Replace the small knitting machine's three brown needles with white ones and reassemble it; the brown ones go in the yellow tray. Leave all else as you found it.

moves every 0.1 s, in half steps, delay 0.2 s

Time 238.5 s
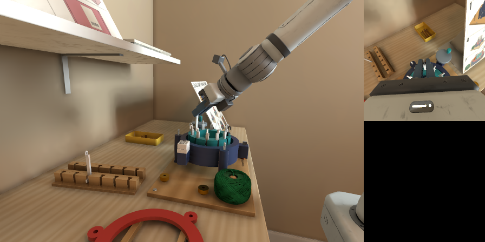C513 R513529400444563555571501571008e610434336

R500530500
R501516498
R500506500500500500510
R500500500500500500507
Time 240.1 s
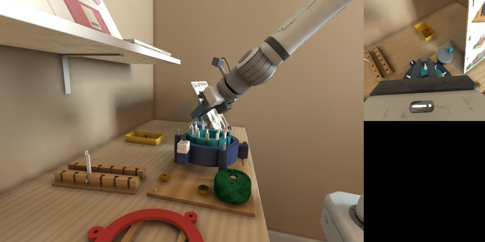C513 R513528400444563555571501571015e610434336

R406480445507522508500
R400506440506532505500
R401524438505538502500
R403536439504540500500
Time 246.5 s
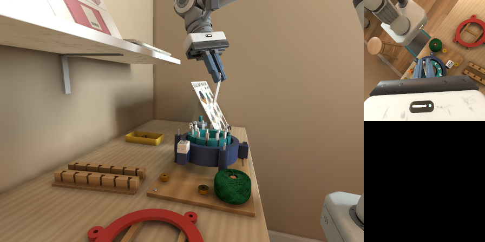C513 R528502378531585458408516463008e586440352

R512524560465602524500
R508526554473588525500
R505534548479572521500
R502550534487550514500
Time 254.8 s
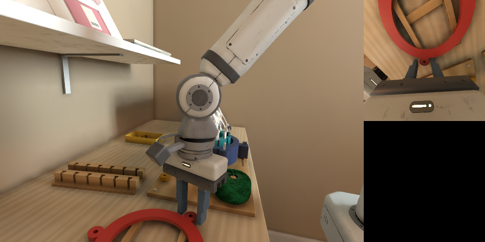C513 R508567330500600500420499560034e574443332

hold
R500498500500500500466
hold
hold
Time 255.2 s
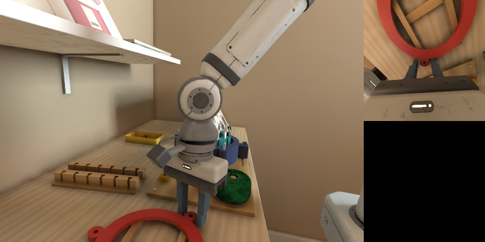C513 R508567330499600500420499560034e574443332

hold
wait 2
R500486500
R500468500
R500440500
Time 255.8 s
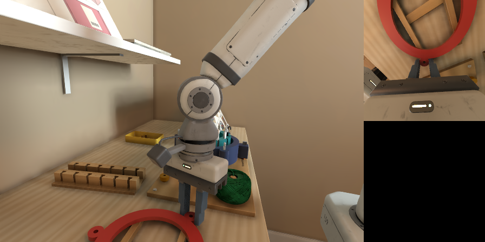C513 R508567330499600500420499560023e574443332

R500418500
R500406500
R500406500
R499406502
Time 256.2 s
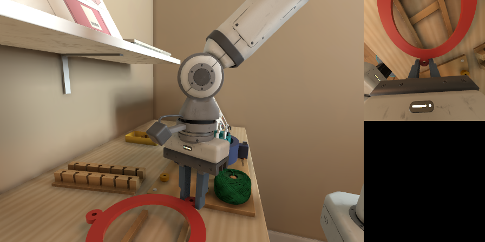C513 R508556330499600500420499560023e581440332

R503408508
R513420530
R524436555
R537462587
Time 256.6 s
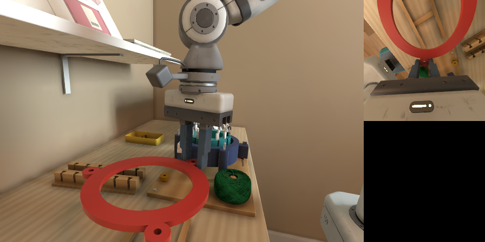C513 R509537331499600500420499560023e591436332

R548484607
R554498619
R555500621
R554500623
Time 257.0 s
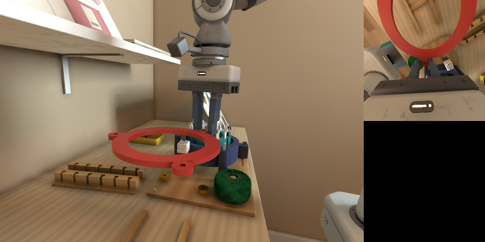C513 R516528347499600500420499560023e601435335

R554500623
R554502623
R554502623
R552500622
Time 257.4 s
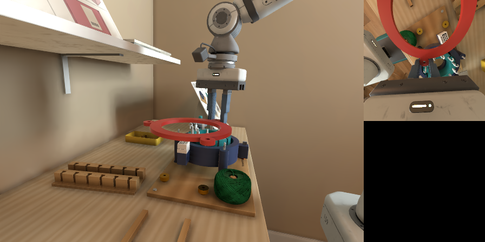C513 R526528372499600499420499560023e605434338

R550500617
R543504599
R532508574
R518518543501500498500
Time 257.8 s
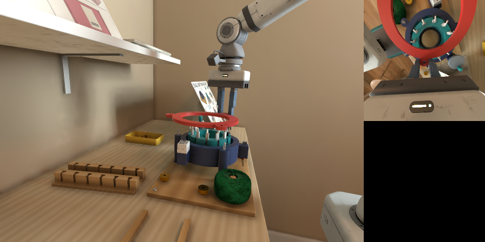C513 R537528396499600500420499560023e604435343

R507526519
R502520505
hold
hold
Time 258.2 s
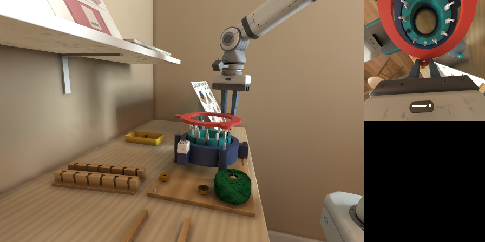C513 R541531407500600500420500560023e601436347

hold
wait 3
R500506500
R500514500501500503500
R500524500
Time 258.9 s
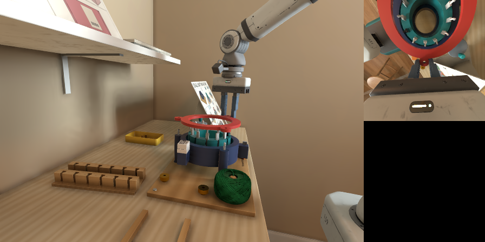C513 R542532407500600500420500560023e601436348

R500526500
R500524500
R500520500
R501512498
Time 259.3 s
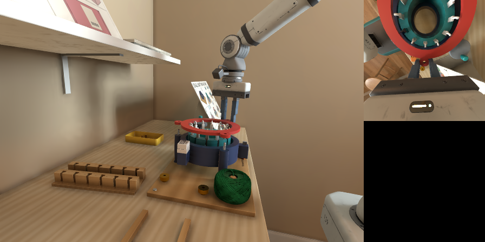C513 R542536407499600501420499560023e600436349

hold
hold
hold
hold
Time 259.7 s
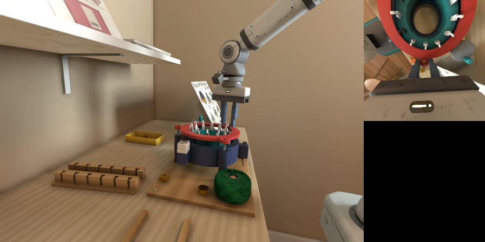C513 R542539407499600501420499560023e599436349

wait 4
R499502502
R499504502498500499500
R500506500
R500506500
R500508500
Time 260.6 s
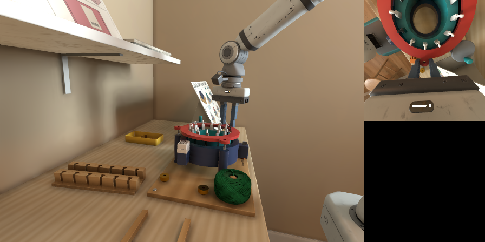C513 R541540407499600500420499560023e599436350

R500508500
R501508498
R501510498
R500510500
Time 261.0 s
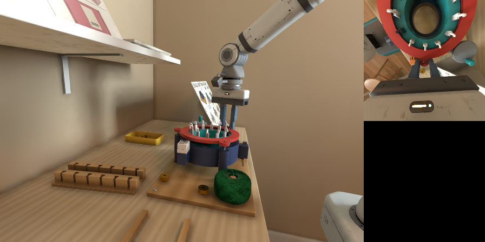C513 R541542407499600500420499560023e598437351

R500510500
R500508500
R500506500
R500504500
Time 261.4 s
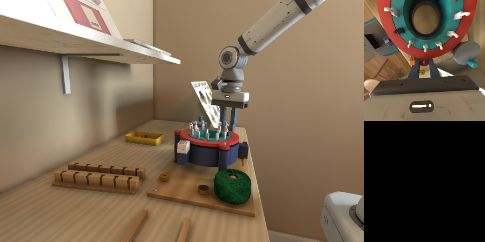C513 R542544407500600500420499560023e597437351

hold
R500502500
R500500500
hold
hold
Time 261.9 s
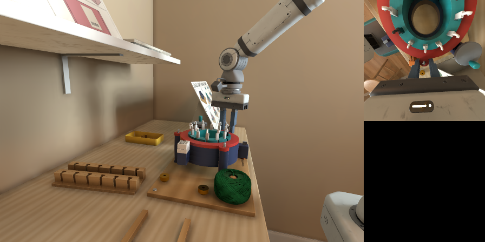C513 R541545407499600500420499560023e597437352

R500500500500500500510
hold
hold
hold
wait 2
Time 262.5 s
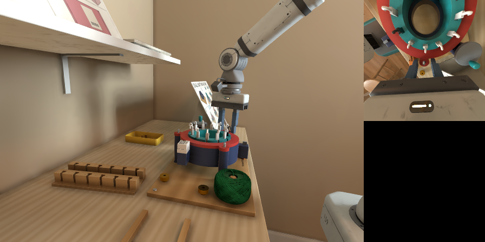C513 R541545407499600500420499560033e597437352

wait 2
R500486500
R500468500500498500500
R500444500500490500500
R502432501500482500500
R511440509500476500500
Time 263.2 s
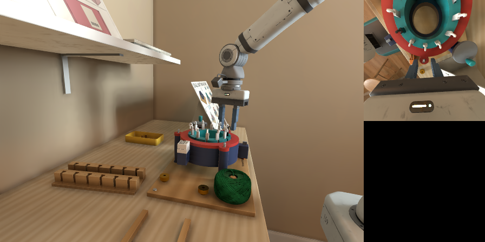C513 R542540407499600500420499559033e598437351

R525462522500472500500
R546482543500464500500
R563496559500458500500
R575504567500454500500
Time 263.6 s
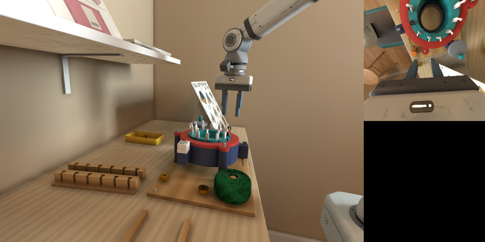C513 R545530410499600500410499544033e602435347

R572514565500452500500
R553538548501452498500
R530564527501454498500
R511588509501454498500
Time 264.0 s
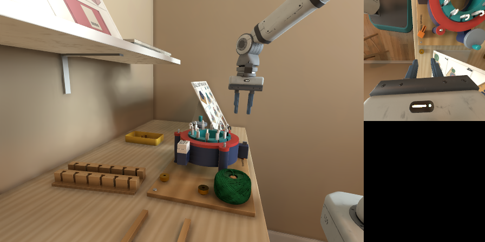C513 R559531424499600500401499512033e604436351

R505600502500454500500
R500598500500464500500
R500586500502480501500
R501564498503492499500
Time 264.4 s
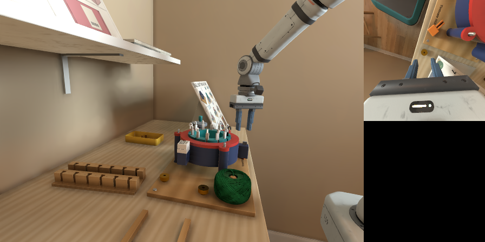C513 R562550426499600499402499479033e601438359

R501544498
R498522499500500500500
hold
hold
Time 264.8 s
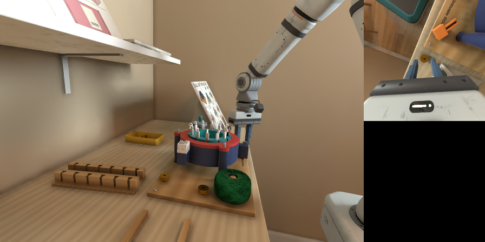C513 R562562426500600500404500474033e596441366

hold
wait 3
R500506500
R502514501
R502524501
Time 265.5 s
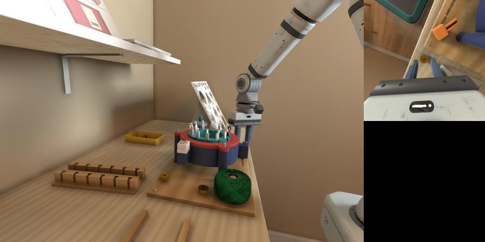C513 R561563426500600500403500474033e596442367

R502530501
R500528500
R500520500
hold
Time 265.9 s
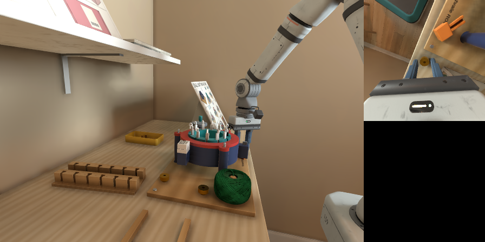C513 R562568426500600500403500474033e595443370

hold
hold
R500500500500500500467
hold
hold
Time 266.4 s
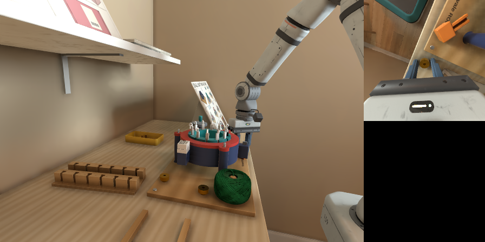C513 R562570426500600500403500474033e594444371

hold
hold
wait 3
R500486500
R500470500
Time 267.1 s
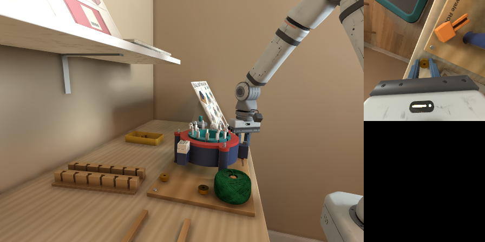C513 R562570426500600500403500474025e594444371

R500454500500494500500
R500448500500488500500
R500452500500470500500
R500458500500452500500
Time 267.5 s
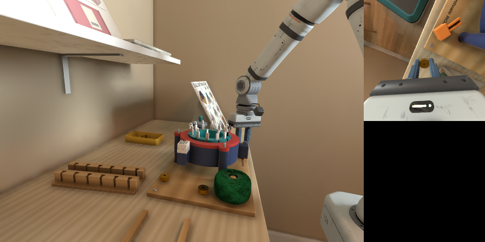C513 R562563426500600500404500471025e595442368

R499454502500432500500
R499446502500418500500
R500438500500404500500
R500434500500396500500
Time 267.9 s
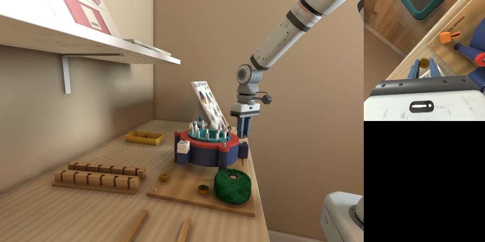C513 R562553426500600500422500437025e599440363

R501434498500392500500
R498436499500392500500
R492442494498392499500
R486450487498392499500
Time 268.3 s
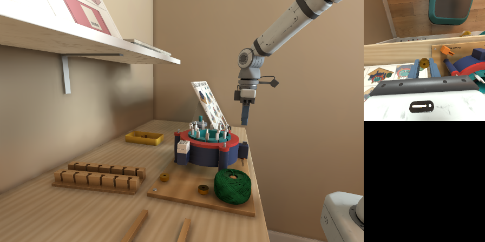C513 R562540426500600500485500401025e602437357

R479462479500392500500
R472472474499392502500
R463484466499390502500
R456492461499392502500
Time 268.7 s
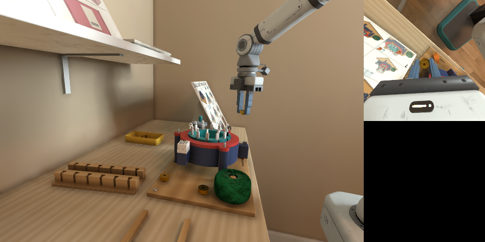C513 R558530423500600500558500419025e604436352

R452498456500394500500
R452502456500396500500
R456504461499406502500
R465502466499420502500
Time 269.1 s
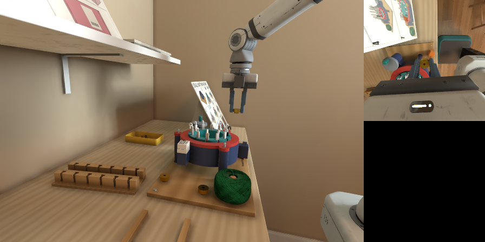C513 R549529414501600500598499482025e603435349

R472500474499438502500
R479502479500454500500
R488510488500472500500
R494516495500486500500
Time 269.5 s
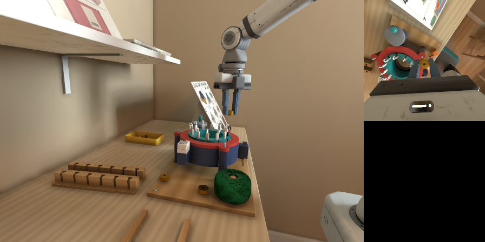C513 R542529408500600500594500535025e602435347

R498512499
hold
hold
hold
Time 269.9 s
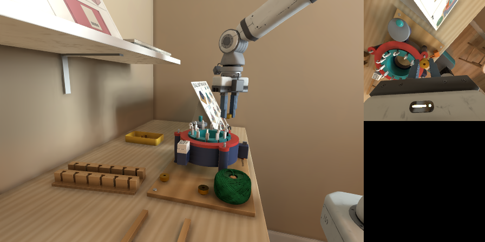C513 R541532407500600500590500543025e601436348

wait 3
R500514500
R503528499
R503536499
R501530498
R500520500
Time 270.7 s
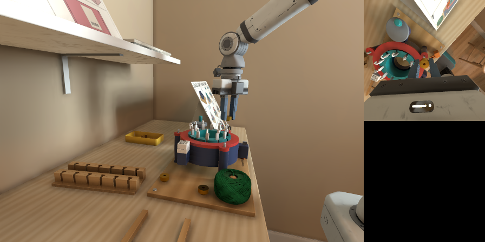C513 R541535407500600500590500543025e600436348

hold
hold
hold
hold
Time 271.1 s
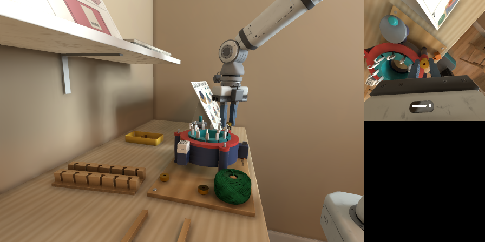C513 R541539407500600500590500543025e599436350

hold
R500502500
R500506500499500502500
R500510500
R500510500
R500508500
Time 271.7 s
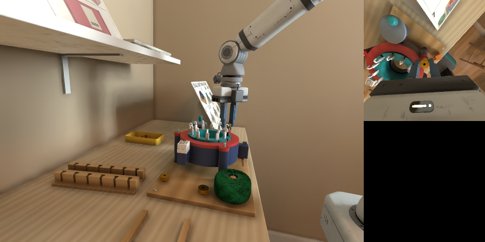C513 R541540407500600500590500543025e599436350

R500506500
hold
hold
R500500500
hold
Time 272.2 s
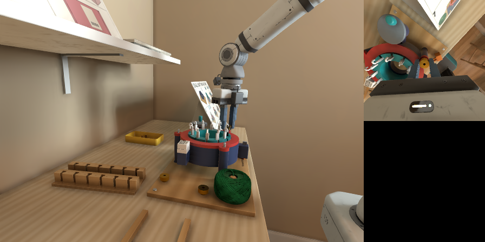C513 R541541407499600500590501543025e598437350

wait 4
R501500498500548500500
R501500498500598500500
R500500500498620499500
R500500500498620499500
R500500500499622497500
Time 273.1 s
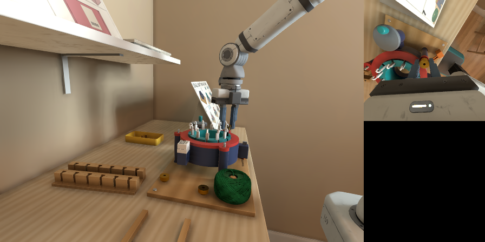C513 R541541407499600500599501512025e598437350

R500500500499622497500
R500500500498622499500
R500500500498622499500
R500500500498622499500
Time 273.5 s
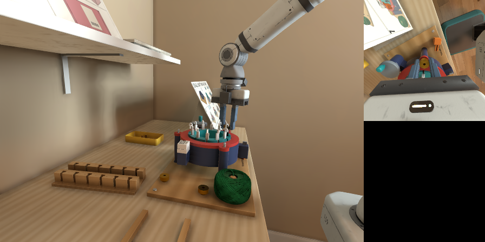C513 R541541407499600500573501432025e598437350

R500500500498620499500
R500500500498620499500
R500500500498622499500
R500500500498622499500
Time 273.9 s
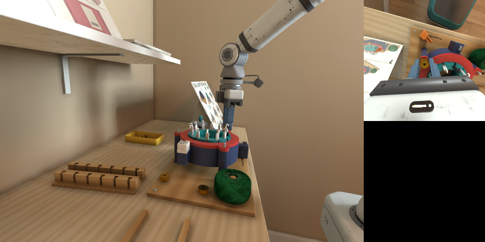C513 R541541407499600500496500400025e598437350

R500500500498622499500
R500500500498622499500
R500500500498622499500
R500500500500622500500
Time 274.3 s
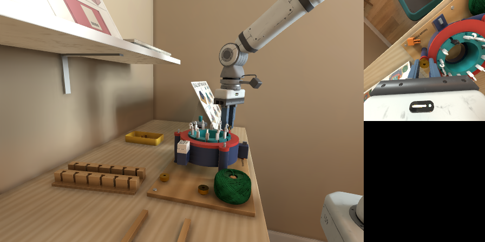C513 R541541407500600500421500438025e598437350

R500500500500622500500
R500500500500620500500
R500500500500620500500
R500500500500622500500
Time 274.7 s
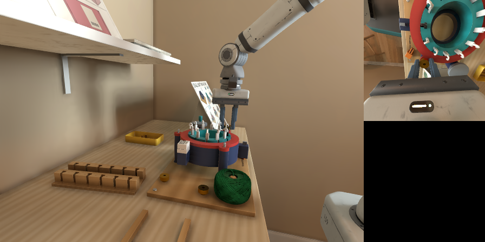C513 R541541407500600500402500520025e598437350

R500500500500622500500
R500500500500622500500
R500500500500622500500
R500500500498622499500
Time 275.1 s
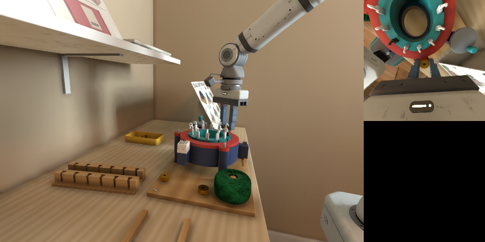C513 R541541407500600500452500588025e598437350

R500500500498612499510
R501500498500570500506
R500500500500516500500
R500500500500452500500
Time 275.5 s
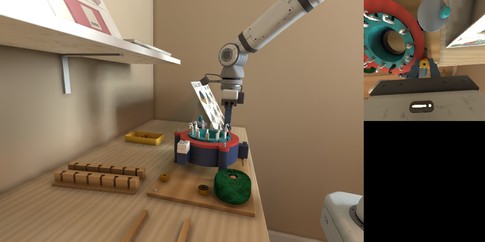C513 R541541407500600500534500594025e598437350

R500500500500404500500
R501500498500380500500
R500500500500374500500
R500500500500374500500
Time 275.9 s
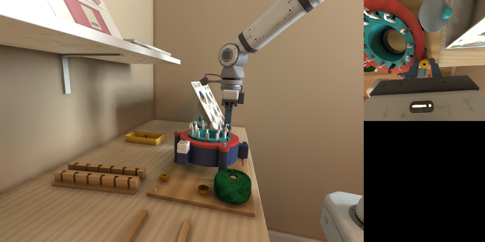C513 R541542407500600500512500599031e598437350

R500500500500374500500
R500500500500374500500
R500500500500374500500
R500500500500374500500
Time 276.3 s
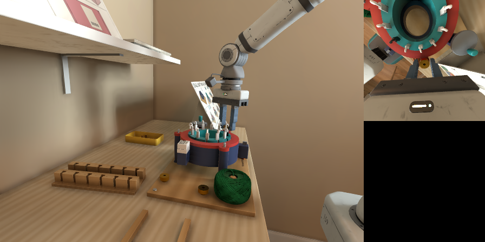C513 R541542406499600500430499571031e598437350

R502498501500374500500
R502500501500376500500
R500500500500376500500
R500500500500374500500
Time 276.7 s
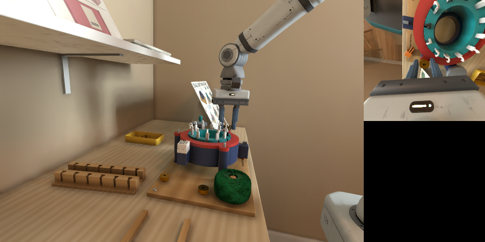C513 R541542406499600500401499489031e598437350

R500500500500374500500
R500500500500374500500
R500500500500374500500
R500498500500374500500
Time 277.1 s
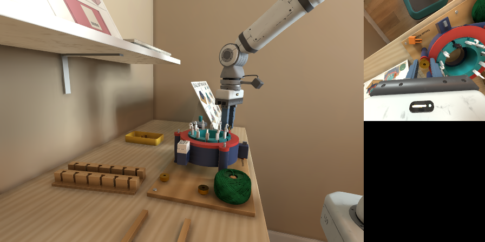C513 R541542407499600500446500416031e598437350

R500498500500374500500
R500500500500374500500
R500500500500376500500
R500500500499376502500
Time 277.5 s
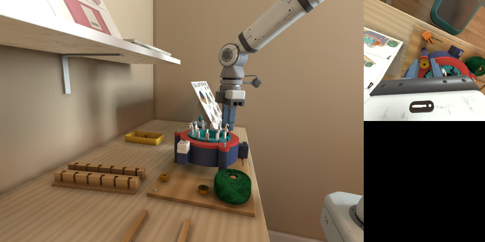C513 R541541407500600500532500405031e598437351

R500500500499374502500
R500500500501374503500
R500500500502382501500
R500498500500424500500
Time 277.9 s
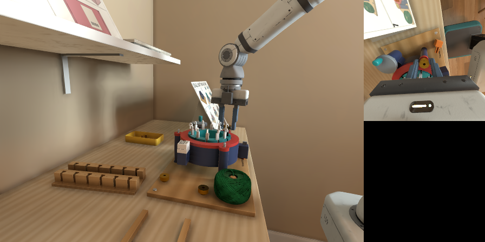C513 R541542406500600499594500466031e598437351

R500500500500470500500
hold
hold
R500498500500504500469
